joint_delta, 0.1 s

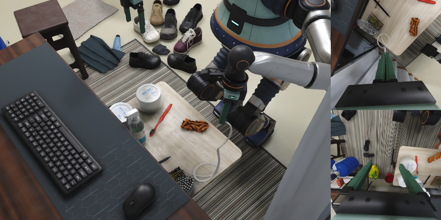R joints 119 48 -108 100 -70 91 -131, 438 -236 863, 0 0 -100, 0 100 0, 80. L joints 92 54 -74 96 -96 100 -7, 499 293 858, 21 3 -98, -73 -67 -17, 1. Torso joints 156. Camera 999 694 1750, -35 -49 -80, -77 63 -4

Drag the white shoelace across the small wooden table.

L479489496496507498597499
